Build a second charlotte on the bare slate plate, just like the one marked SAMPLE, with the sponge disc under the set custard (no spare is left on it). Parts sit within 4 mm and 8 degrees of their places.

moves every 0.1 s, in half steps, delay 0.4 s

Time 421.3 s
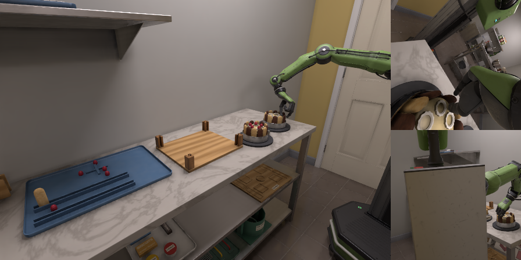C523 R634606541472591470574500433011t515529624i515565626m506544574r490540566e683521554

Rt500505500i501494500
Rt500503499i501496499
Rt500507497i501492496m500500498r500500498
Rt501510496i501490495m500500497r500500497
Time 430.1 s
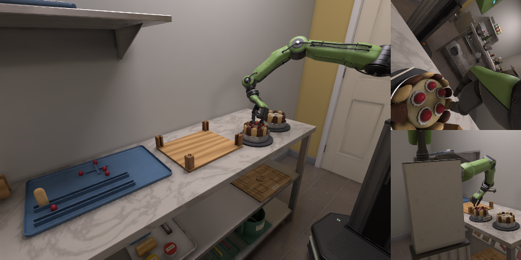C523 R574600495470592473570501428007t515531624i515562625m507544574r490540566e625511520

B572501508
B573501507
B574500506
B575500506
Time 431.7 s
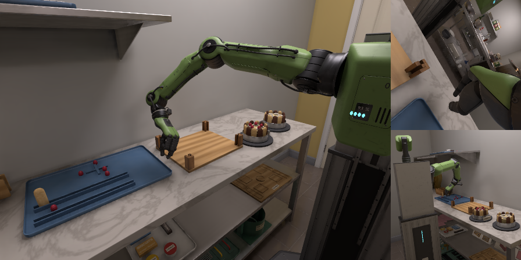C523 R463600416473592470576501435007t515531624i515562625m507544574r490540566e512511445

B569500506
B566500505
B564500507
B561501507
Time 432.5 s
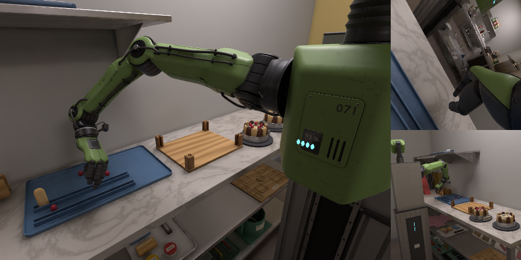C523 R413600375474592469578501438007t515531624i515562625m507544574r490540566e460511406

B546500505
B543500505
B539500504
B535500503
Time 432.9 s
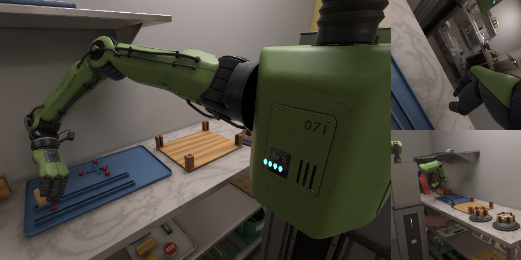C523 R393600358475592469579501439007t515531624i515562625m507544574r490540566e440511390

B531500503
B527500503
B524500503
B520500502
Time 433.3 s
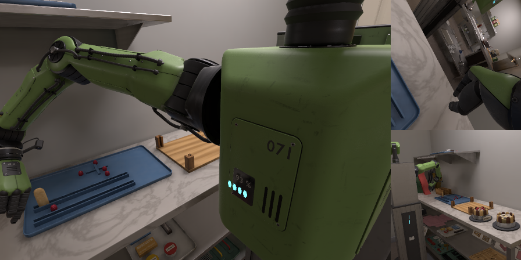C523 R378600345475592469580501440007t515531624i515562625m507544574r490540566e424511377

B515500502
B510500501
B507500501
hold
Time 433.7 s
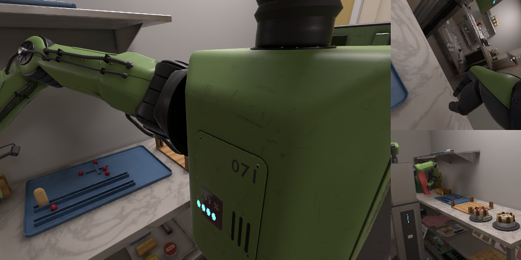C523 R368600336475592468580501441007t515531624i515562625m507544574r490540566e414511369

hold
hold
hold
R498500522497504500500t500495500i500505500
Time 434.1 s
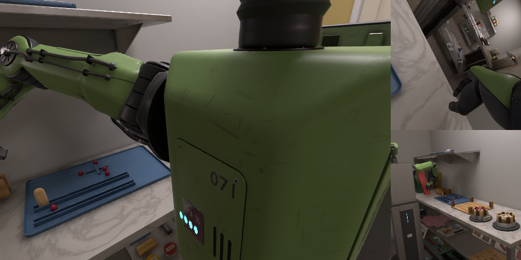C523 R364600332475592468581501441007t515531624i515562625m507544574r490540566e410511365

R495502548494506499500
R494504579491510502500
R499504601490514503500
R503504616488516504500
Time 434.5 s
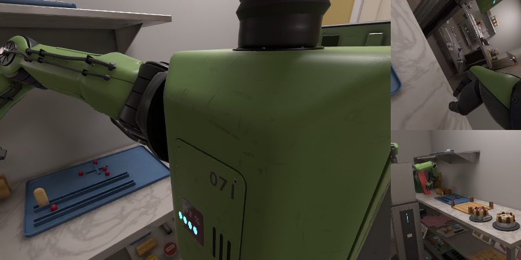C523 R364600332475592468581501441007t515531624i515562625m507544574r490540566e410511365

R508502622489518506500
R513504622491520507500
R520504617493520511500
R521504603495518509500
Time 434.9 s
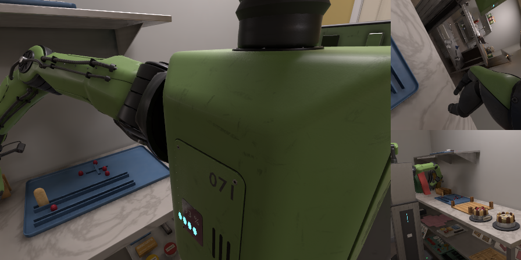C523 R363600347472589465576498435014t515527624i515566625m507544575r490540566e414516373

R519502582498514507500
R515502554499510506500
R509502531
R504500515501502502500
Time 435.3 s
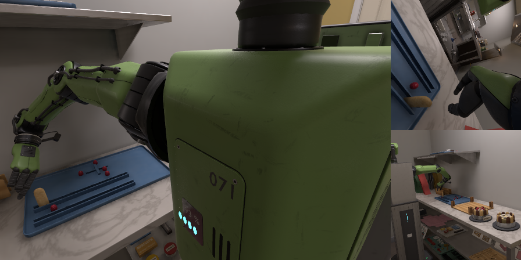C523 R365601373462585463566497425014t515527624i515567625m507544575r490540566e422526384

hold
hold
hold
hold
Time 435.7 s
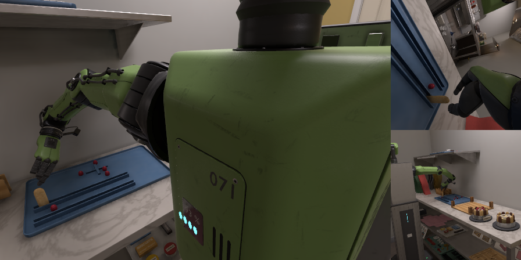C523 R368601386455582464561498420014t515527624i515567625m507544575r490540566e427530388

hold
R498500497
hold
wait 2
R498506491
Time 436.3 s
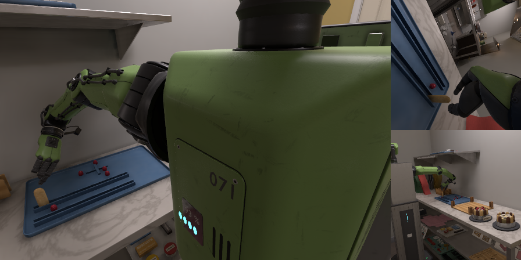C523 R368601387455582465560499420014t515527624i515567625m507544575r490540566e427530388

R495512481
R494512479
R495508484
R498504491
hold
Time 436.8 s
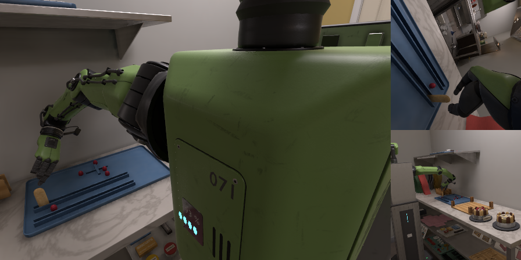C523 R368602386455582465560499420014t515527624i515567625m507544575r490540566e427530388

hold
R500500500
R500508500e500510500
R500522500e500522500
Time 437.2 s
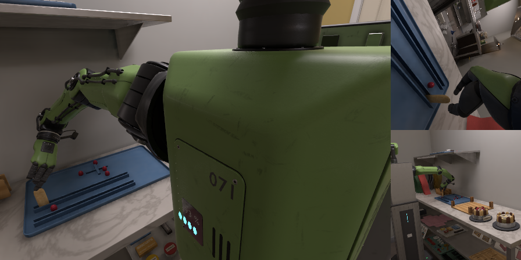C523 R367604383455582465560499420014t515527624i515567625m507544575r490540566e427530388

R500526500e500526500
R500518500e500518500
R500506500
hold
hold
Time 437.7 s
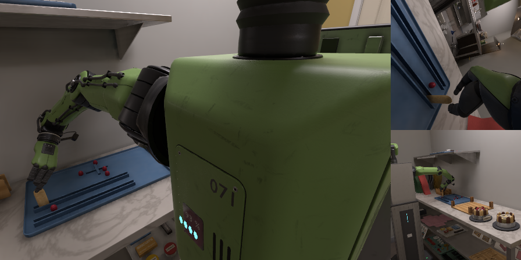C523 R367606383455582465560499420014t515527624i515567625m507544575r490540566e427532388

hold
hold
Rt500505500i500495500
hold
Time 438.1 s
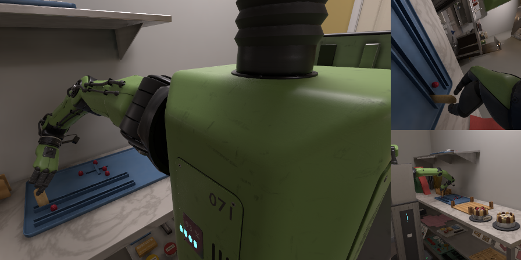C523 R367608383455582465560499420014t515527624i515567625m507544575r490540566e427534388

Rt500505500i500495500
Rt500504500i501495500
Rt500504500i501495500
Rt500504500i501495500
Rt500504500i500495500
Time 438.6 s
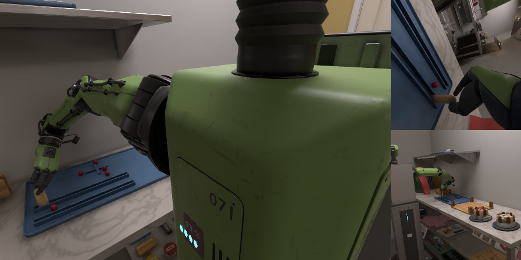C523 R367608383455582465560499420008t515531624i515563626m507544575r490540566e427534388

Rt500501499i500498499
Rt500505498i500494498m500500499r500500499
Rt501510497i502491496m500500497r500500497
Rt501510497i502491497
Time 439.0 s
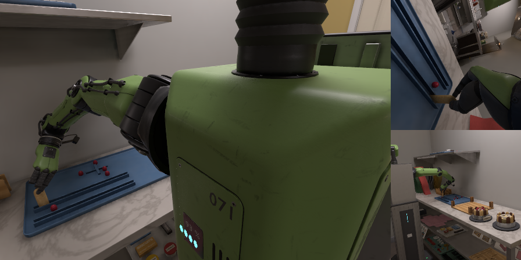C523 R367608383455582465560499420002t515534625i516558626m507544575r490540566e427534388

Rt501510497i502491497m500500497r500500497
Ri501491497m500500497r500500497
Rm500500497
Rm500500497r500501497
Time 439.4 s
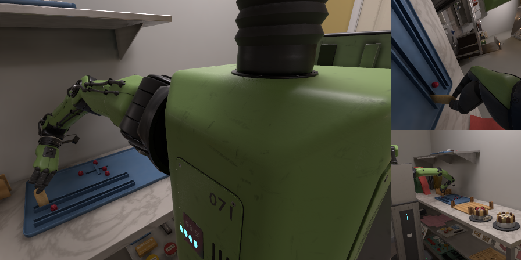C523 R367608383455582465560499420000t515535624i516556625m507544573r490540564e427534388

R500496500
R500484500m500500497r500501497e500484500
R500468500e500468500
R502454499e500458500
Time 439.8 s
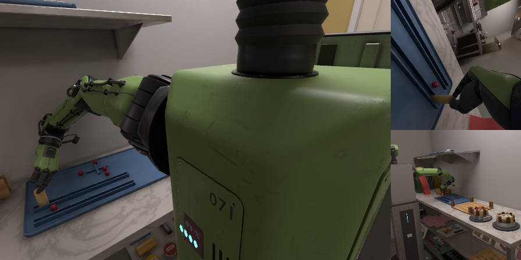C523 R367608383455582465560499420000t515536624i516556625m507544569r490540560e427534388

R502446499m500500497r500501499e499454498
R502448499e499454498
R502452499e500454500
R502454499m500501498r500501499e500456500
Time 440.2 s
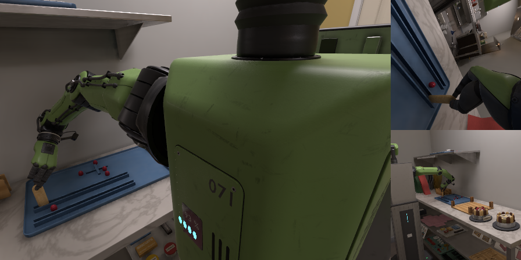C523 R367603383455582465560499420000t515536624i516556625m507544566r490541557e427531388

R502454499e500456500
R502454499e500456500
R502460499e501456502
R502474499e502466503
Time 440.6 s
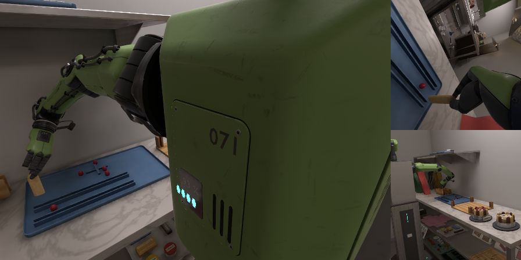C523 R367593383455582465561499420000t515536624i516556625m507544564r490542557e426521388

hold
hold
hold
hold
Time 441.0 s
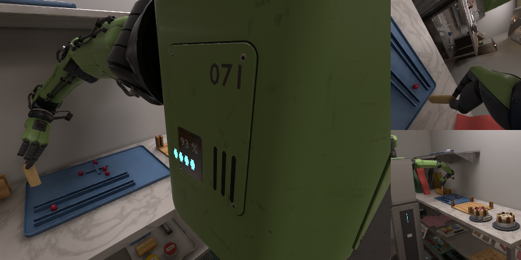C523 R367584383455582465560499420000t515536624i516556625m507545562r490543556e426511388

hold
B499500499
B495500493
B487500483
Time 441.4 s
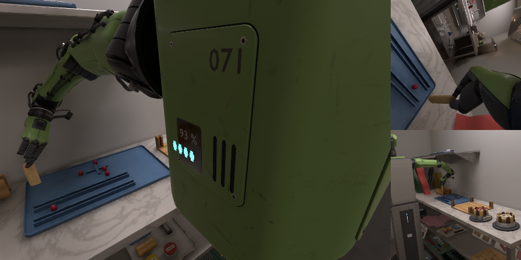C523 R367583383455582465560499420000t515536624i516556625m507545562r490543556e427509388

B478501470
R508498507498502501500 B470501459
B463502450
R505498503 B456502442
B450503434
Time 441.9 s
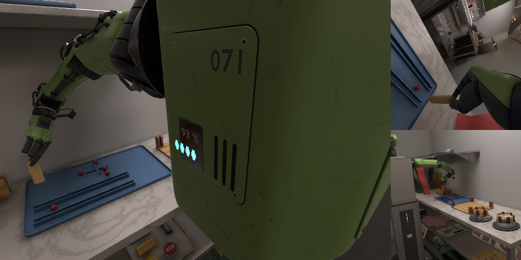C523 R370583387455582466559499419000t515536624i516556625m507545562r490543556e430509391

B446503429
R504496502 B443504424
B442504421
R502498499 B440505420
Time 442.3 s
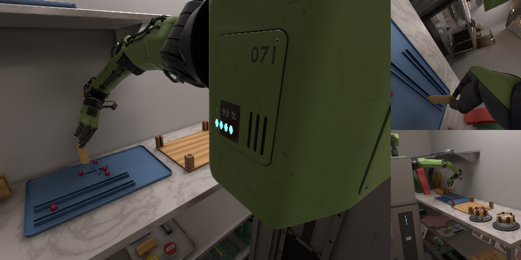C523 R397583418450582473546499411000t515536624i516556625m507545562r490543556e457510413

B441505422
B443504425
B446504429
B449503434
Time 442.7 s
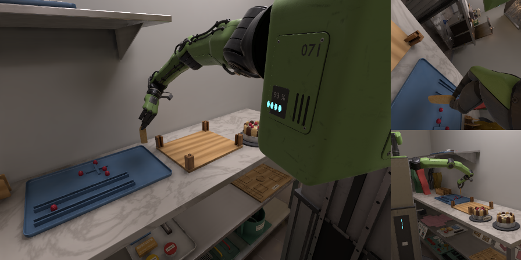C523 R446583457445582485525499403000t515536624i516556625m507545562r490543556e503510438

B455503441
B462502450
R496500498 B469502459
R492500496 B477501470
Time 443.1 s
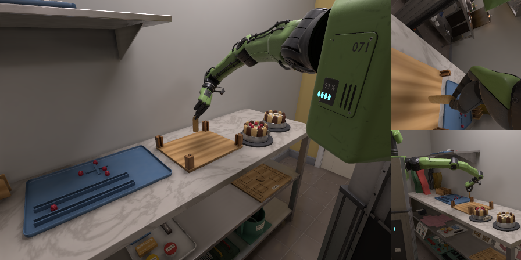C523 R505583483443582498502499400000t515536624i516556625m507545562r490543556e556510452

B485501481
R493500498 B494501492
R492500499 B499501491
B501501480
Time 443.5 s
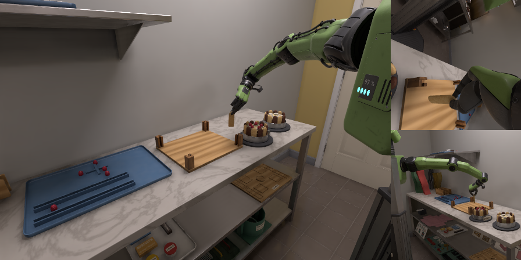C523 R548583494443582507486499401000t515536624i516556625m507545562r490543556e593510455

R500500500 B500501464
B500501451
R510498500500500500500 B500501440
B500501432
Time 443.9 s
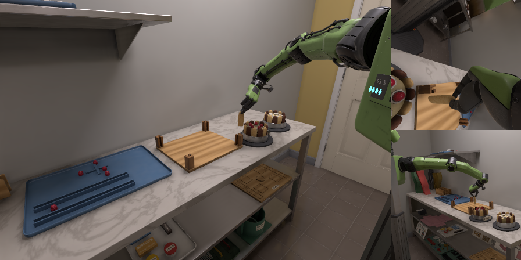C523 R557583495443582509483499402000t515536624i516556625m507545562r490543556e601510455

B500501427
B500501425
R502500499 B501501426
B501501431
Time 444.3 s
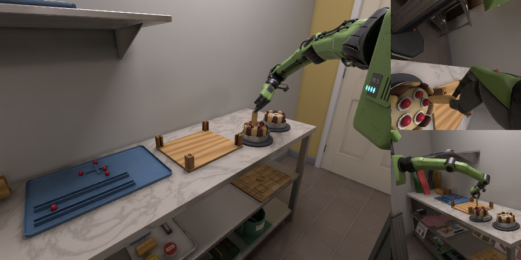C523 R580583500445582516470499405000t515536624i516556625m507545562r490543556e619510454

B500501438
B500501448
R497498500 B501501462
B501501476
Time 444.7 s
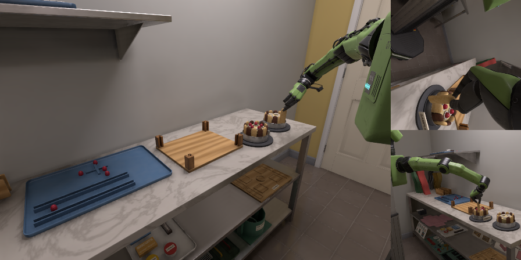C523 R619583501450582528450499414000t515536624i516556625m507545562r490543556e646510448

R494500502 B500501489
R493500501
hold
hold
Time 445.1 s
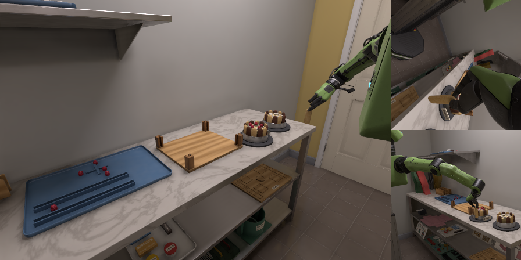C523 R647583497455582535437499423000t515536624i516556625m507545562r490543556e665510440

hold
hold
hold
R496494514499510498500 B500500500
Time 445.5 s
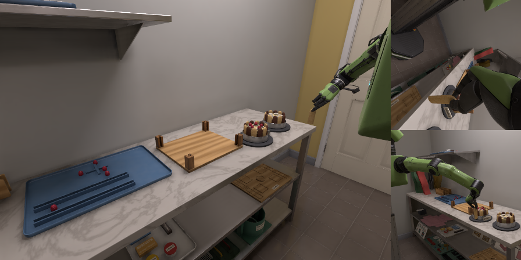C523 R649583496456582536435499424000t515536624i516556625m507545562r490543556e668509439

R492490532498522497500
R489482550498534494500
R487478564498542494500
R486474572498550494500
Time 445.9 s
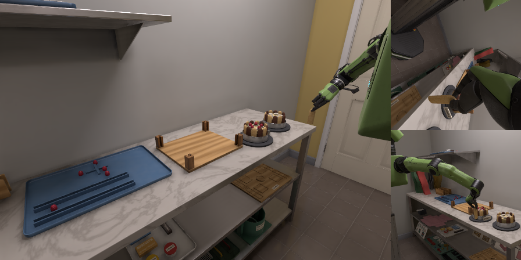C523 R649583497456582536435499424000t515536624i516556625m507545562r490543556e667509439

R486472575496554495500
R484472577498556497500
R484472577500556497500
R485472574500556497500
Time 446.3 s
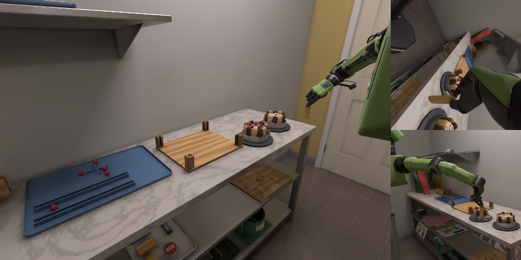C523 R647579508471585544417500444000t515536624i516556625m507545562r490543556e666508440

R483470572502556499500
R483472568504556502500
R482474563505554503500
R483478555507548502500
